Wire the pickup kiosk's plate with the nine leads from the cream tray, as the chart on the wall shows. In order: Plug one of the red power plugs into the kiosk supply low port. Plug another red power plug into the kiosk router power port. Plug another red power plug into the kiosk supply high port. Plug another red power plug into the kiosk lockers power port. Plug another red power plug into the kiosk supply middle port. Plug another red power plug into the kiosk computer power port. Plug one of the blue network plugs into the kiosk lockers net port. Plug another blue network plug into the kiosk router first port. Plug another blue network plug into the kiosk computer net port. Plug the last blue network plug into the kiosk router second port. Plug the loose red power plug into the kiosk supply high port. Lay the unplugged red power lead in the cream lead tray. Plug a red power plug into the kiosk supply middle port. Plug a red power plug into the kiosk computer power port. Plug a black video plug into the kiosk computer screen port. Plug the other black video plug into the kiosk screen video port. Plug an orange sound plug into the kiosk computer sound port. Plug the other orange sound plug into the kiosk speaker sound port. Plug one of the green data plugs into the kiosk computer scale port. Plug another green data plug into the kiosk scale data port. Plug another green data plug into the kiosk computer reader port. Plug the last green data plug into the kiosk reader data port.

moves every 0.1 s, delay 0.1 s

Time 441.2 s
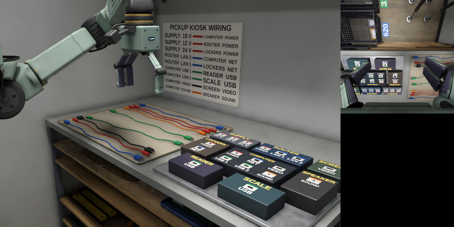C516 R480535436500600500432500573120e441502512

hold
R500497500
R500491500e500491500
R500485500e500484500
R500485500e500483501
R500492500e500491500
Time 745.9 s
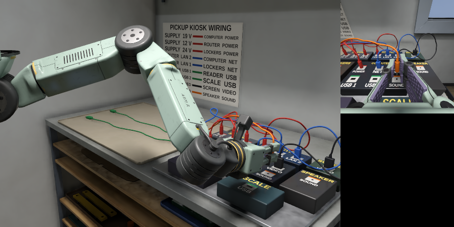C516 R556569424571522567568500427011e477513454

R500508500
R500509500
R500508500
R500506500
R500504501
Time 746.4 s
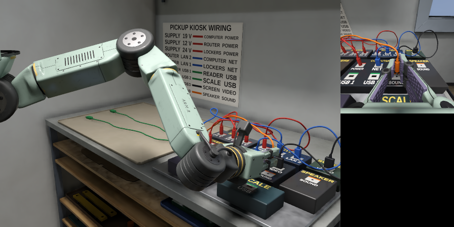C516 R556573424571522567569500427011e477515454

R500503501
R501504501
R500503500
R499502499
R498502498
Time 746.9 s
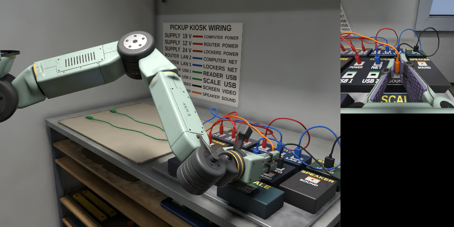C516 R556575425571522567569500427011e478516454

R498503498
R497504497
R496506497499500502500
R497508497
R497509497
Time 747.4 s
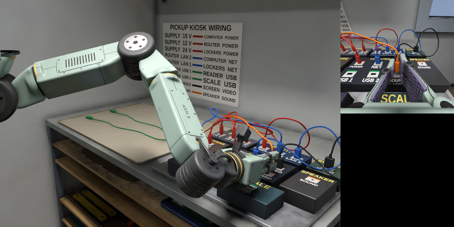C516 R555575424571520567569499427011e478517453

hold
hold
hold
R499507499498500503500
R499510499
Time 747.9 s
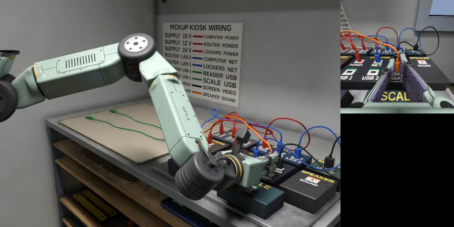C516 R555576424571520567569499427011e478518453

R499511499
R499513500
R500514500498501504500
R500514500
R501515500498500504500
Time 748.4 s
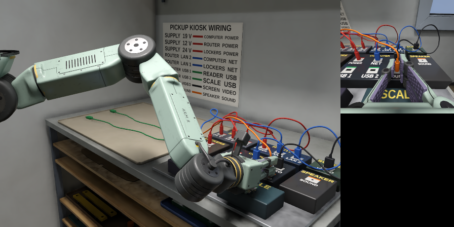C516 R555578424571522567569499427011e478519453

R501517501
hold
hold
hold
R500510500499501503500
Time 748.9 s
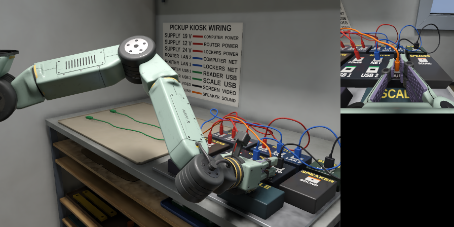C516 R555578424571522567569499427011e479519453

R500504500500501502500
R500501500500500501500
R500499499501500501500
R499498499
R499498500500500500500
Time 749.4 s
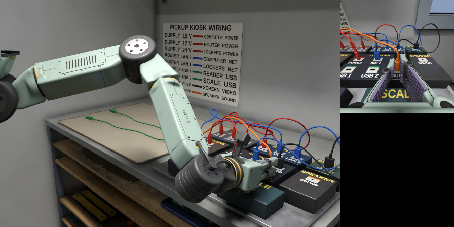C516 R555578424571521567568500427011e478519453

hold
hold
R500500500
R500501500501500500511
hold
R500501500500500500500
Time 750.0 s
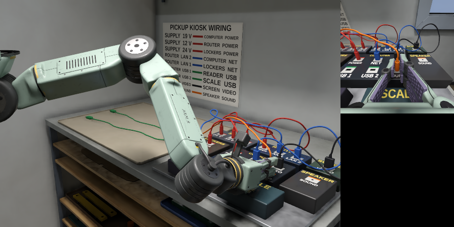C516 R555578424571521567568500427013e478519453

R500500500
R500499499
R496497496498500502500
R492494493496500504500
R490488492494501507500
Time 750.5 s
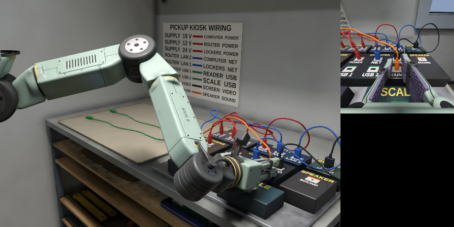C516 R554578423571524566568500427022e478519453

R490483493492502509500
R490476496491503511500e489476518
R492471499490504512500e485472522
R494467502490505513500e484478528
R495464505489506513500e484490535
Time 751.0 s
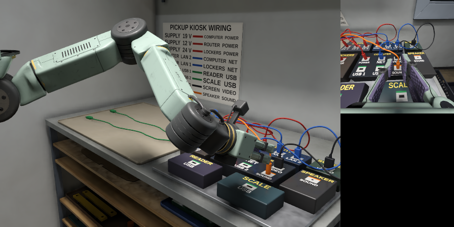C516 R549566420568546557564500423022e473508461

R495462509490508513500e483496540
R495464513492510512500e483502540
R496463517493512511500e482504539
R496464519494514510500e482509537
R495464521495515510500e481507533
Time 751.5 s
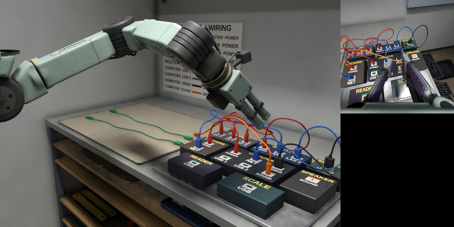C516 R546546426563569536549500413022e464506481

R494466524496515510500
R493472528497514510500
R492478533497515510500
R490488539498515509500
R489495546498516509500
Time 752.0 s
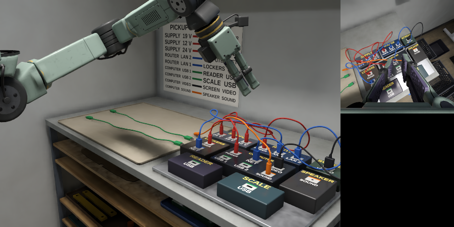C516 R542531441556582513523500403022e453507497

R488500549499516509500
R488501550500516509500
R487502551500516509500
R486502551501515509500
R486502552501515509500
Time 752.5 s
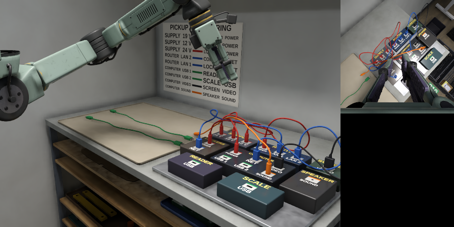C516 R535531467544590497493500400022e439514511

R487502551502516509500
R487503552502516508500
R487502551503516508503
R487504550504516509500e493491501
R488507546504516508509e495485499
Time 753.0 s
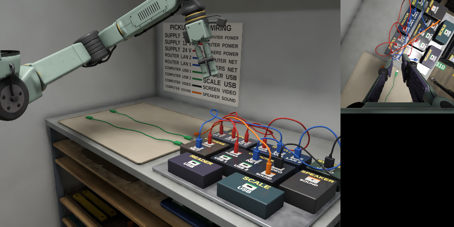C516 R527532494528596489465500406023e433517516

R489513539505516508500
R491519532505516508514e500499499
R494526523506517507500e504501499
R495532518506517507520e502502500
R496533515506516506500e503507501
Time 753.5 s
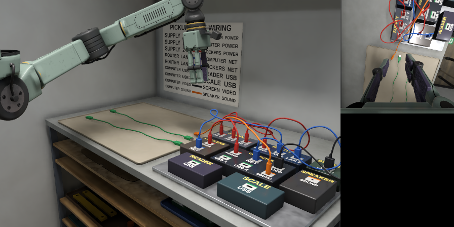C516 R522542512511599492438500421045e432514515

R496534514506516506513e503509501
R496535513507516506500
R497535514507516505509e499508502
R497533513505514504500e497508503
R496532513504512503500
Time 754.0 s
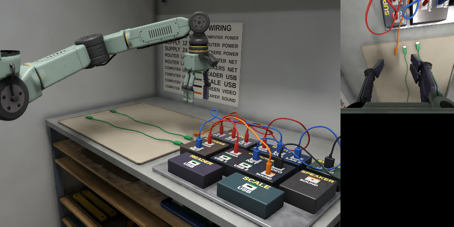C516 R520560519499600501418500443066e433518516

R497527511504510502500
R498521509503508501500
R499512504
hold
R500500500
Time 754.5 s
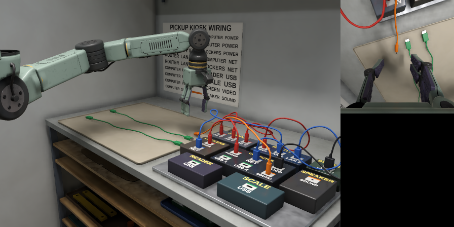C516 R519571524497600506411500454066e431523518

hold
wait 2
R501505498498501499490
R502512496496501498476
R503518496495502497500
R503520495494502497466
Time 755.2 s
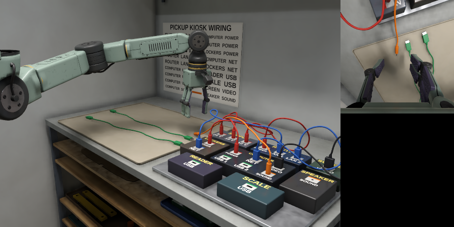C516 R519573523498600504411500455062e431524518

R503519495494502497500
R503519495494502497475
R503518495495502498500
R502515496496501498500
R502511497
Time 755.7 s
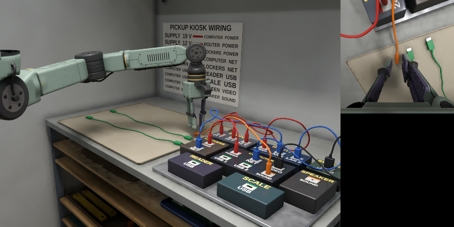C516 R521584520503600493409500458022e429532520

R501509498
R501508498
R501507498
R501506498
R501506498
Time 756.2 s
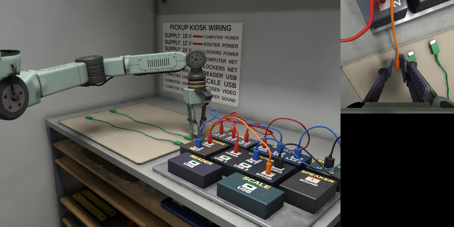C516 R522588519504600492409500459022e429535520

hold
hold
hold
R500500500500500500486
hold
hold
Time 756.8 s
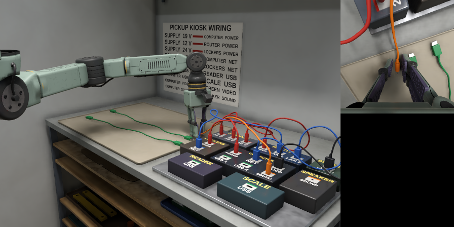C516 R522590519504600492409500459022e429536520

hold
hold
hold
hold
R500500500500500500490
hold
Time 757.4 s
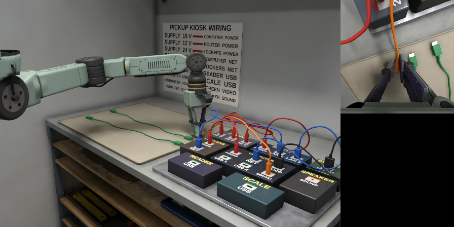C516 R522590519504600492409500459011e429536520

hold
hold
hold
R499491502498496500500
R498482503497491499500
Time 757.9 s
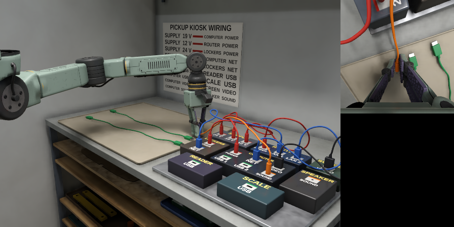C516 R522590519504600492409500459011e429536520

R499474502496487498500
R500470500495485497500
R502467498495483496500
R503467495495482496500
R503467494496481496500
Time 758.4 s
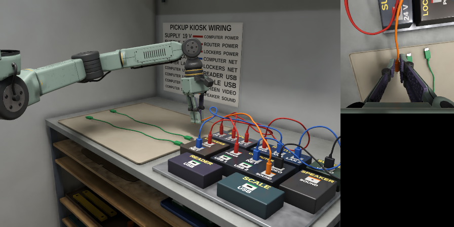C516 R522577519511598486421500438011e426531521

R504466493496481496500
R504467492495482495500
R505468491495483495500
R506468489496483494500
R507468486496483492500
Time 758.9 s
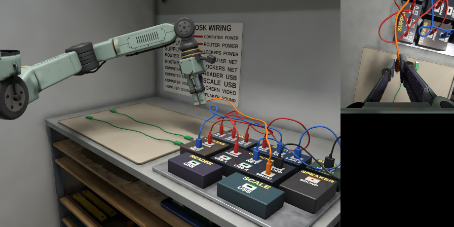C516 R524559515525596484446500416011e422525522

R508468484496483491500
R508470485496484491500
R509469484497484491500
R510470482497483491500
R511474478498484491500
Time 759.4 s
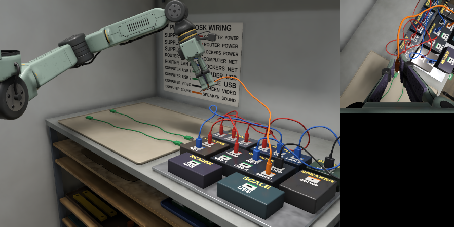C516 R528542507543590489475500403011e417518522

R514478473499485491500e502489496
R517484466499487491500e509487493
R520489460499488492500e514485490
R522492454500488492500e520483486
R524495451501488493500e527485483
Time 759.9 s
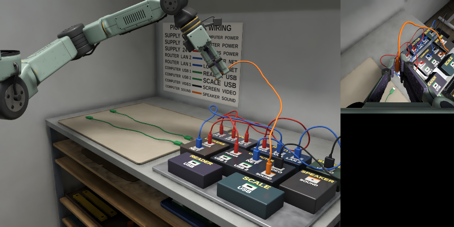C516 R536532491558581501501500400011e420510519

R524498451501489493500e535496482
R523499451500490493500e538498479
R524502450501489494500e541502476
R523502451501489494500e544504471
R523505451501490494500e541501467
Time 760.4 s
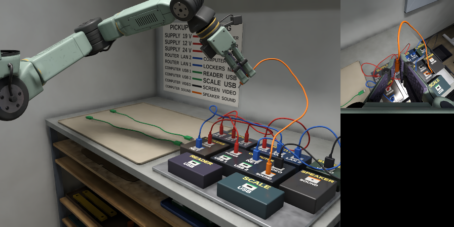C516 R550530465566574515522500402011e439507508

R524506451502490494500e540498461
R524505451502490494500e543506457
R523506452502490494500e541509454
R521511455503490494500e535506452
R520515456504489492500
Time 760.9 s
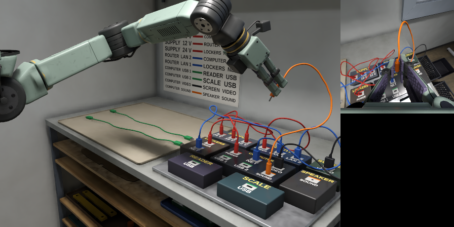C516 R562533440569566530540500408011e461509488

R518523462505489491500
R516531468506489489500
R513540474508489488500e520517457
R511544478509489488500e517520457
R510543482509491488500
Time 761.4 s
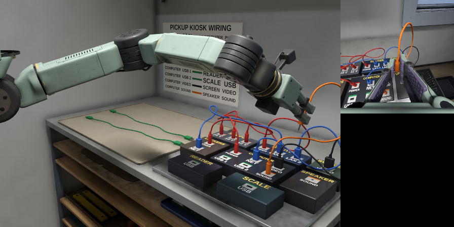C516 R572547421570550550558500419011e475515463

R510540488509492489500e512523460
R510534495508494491500e507516467
R510527500507496492500e504514476
R509520504506499494500
R506513505505500495500
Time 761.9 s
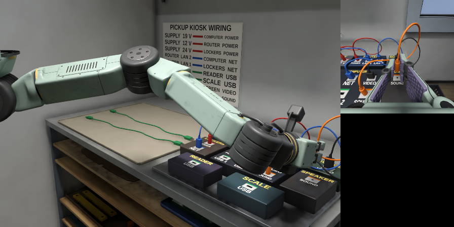C516 R577566415570528566569500427011e481525444

R503507504
hold
hold
hold
R498503498
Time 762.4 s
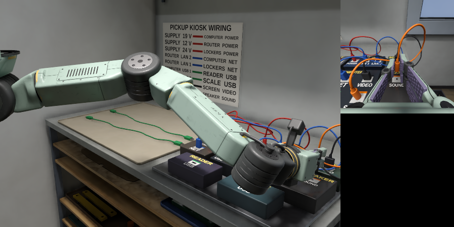C516 R579569416571522567569500427011e481528442

R496507496e500498495
R497509497e499497496
R499508499499500501500e500498496
R501506501499500501500e500499498
R502503501
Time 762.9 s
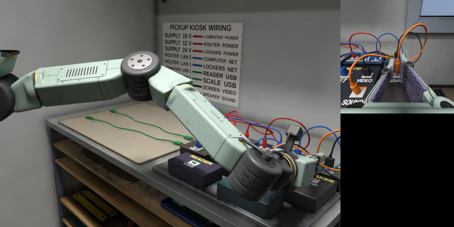C516 R578573416571522567569500427011e481527441

R501503501
R501505502
R501505501
R500505501
R499507500
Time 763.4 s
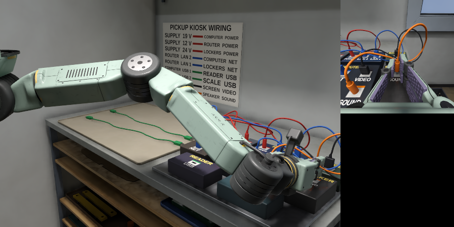C516 R579575416571523567568500427011e481528440

R500509500499500501500
R500508500
hold
hold
R500508500
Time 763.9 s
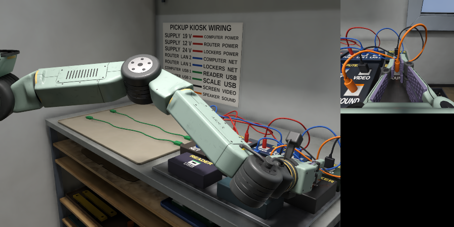C516 R579576416571523567568500427011e481529440

R500511501499500502500
R500513501
R501515501
R501515501
R501516501498500503500
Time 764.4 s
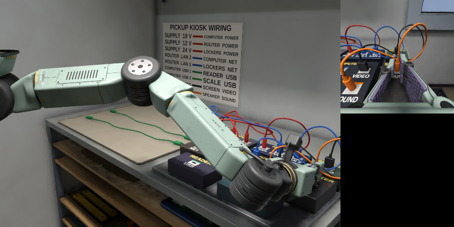C516 R579578416571522567569499427011e482531440

R501518501
R501521501
hold
R501520501498501505500
hold
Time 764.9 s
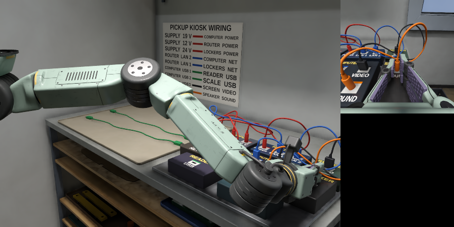C516 R579578416571522567569499427011e482532439

hold
R500512500499500503500
R499505499500500502500
R499501499500500502500
R499499499500500501500
R499498499
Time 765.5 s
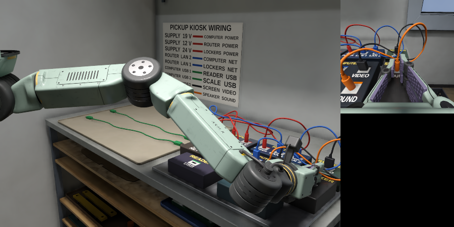C516 R579578416571522567569499427011e482531440

hold
hold
R499500500
R500501500500500500511
hold
hold
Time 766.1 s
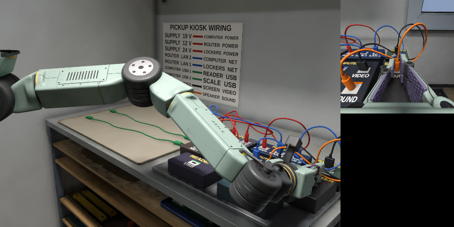C516 R579578416571522567569499427015e482531440

R500500500
hold
R496497496499500502500
R492493493497500505500
R489487491494499507500
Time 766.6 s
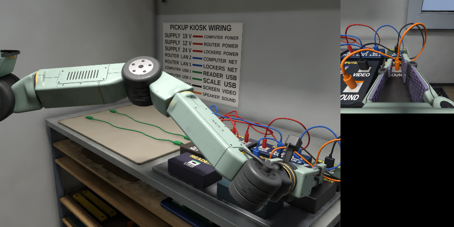C516 R578578415571524566568500427022e482530440

R488483493491498509500
R489478495490498511500
R491472498489497512500
R491469501487495512500
R491468504487494512500
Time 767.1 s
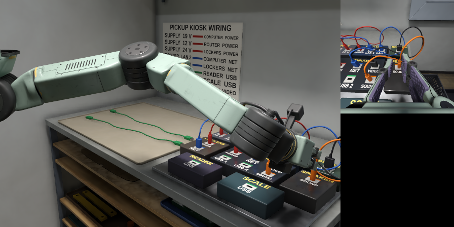C516 R572566412562548563571500430022e480521444

R491467508488492512500
R489468512488491511500
R488469514488489509500
R487470517489487508500
R485470519490486507500
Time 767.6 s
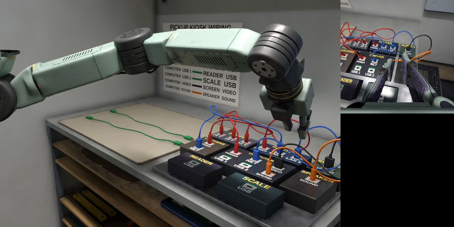C516 R566549418540572557582500443022e478513447

R483474521490486506500
R481477526490485506500
R478483530490485505500
R475490534490486504500
R471495540491486503500
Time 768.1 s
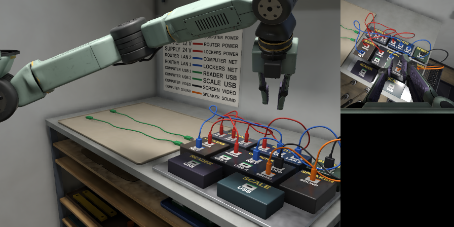C516 R556537431519585549594500465022e475507452

R469500543491486503500
R467502545491486503500e481496549
R468503544491486503500e477495547
R468502543491485502500e475497545
R467502545491485501500e469494545
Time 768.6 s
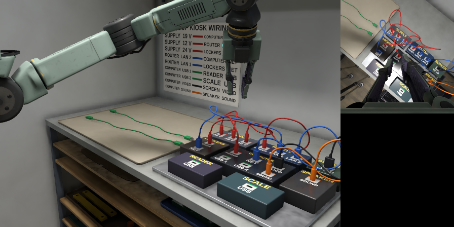C516 R539537453504593537599499490022e466505477

R468503544491486501500e465492542
R468502544491486501500
R468502543491486500500
R468504543491486499500
R470505541491486499507
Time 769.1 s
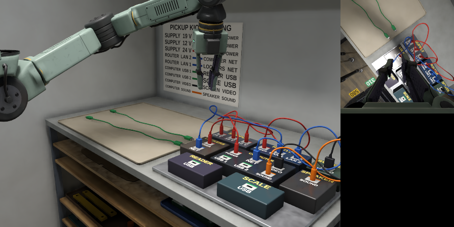C516 R521538476497598521599499516022e447503500

R473510537491485499500e462503528
R478516531491485498517e464503523
R483523525491484497500e468511522
R487529518491484497519
R490533514491484496500
